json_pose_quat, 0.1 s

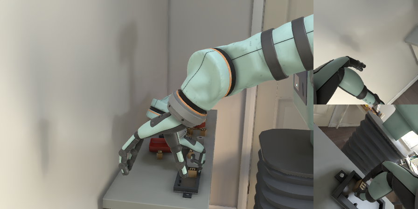R 368 34 29, 1 0 -100, -100 0 -1, 13, tips 13 20 105, 13 53 105, 5 38 52. L 401 450 233, 0 0 -100, -100 0 0, 81, tips 13 10 103, 18 -89 104, 3 -90 105. Base. Camera 290 988 513, 19 -94 -28, -98 -20 0
{"right": {"position": [0.368, 0.034, 0.029], "rotation": [0.001, -0.708, 0.706, -0.004], "gripper": 0.013, "thumb": [0.013, 0.020, 0.105], "index": [0.013, 0.053, 0.105], "middle": [0.005, 0.038, 0.052]}, "left": {"position": [0.401, 0.450, 0.233], "rotation": [0.001, 0.708, -0.707, 0.000], "gripper": 0.081, "thumb": [0.013, 0.010, 0.103], "index": [0.018, -0.089, 0.104], "middle": [0.003, -0.090, 0.105]}, "base": [0.000, 0.000, 0.000]}

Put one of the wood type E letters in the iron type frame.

{"right": {"position": [0.369, 0.034, 0.027], "rotation": [0.002, -0.708, 0.706, -0.005], "gripper": 0.014, "thumb": [0.013, 0.019, 0.105], "index": [0.013, 0.054, 0.105]}, "left": {"rotation": [0.001, 0.707, -0.707, -0.001]}}
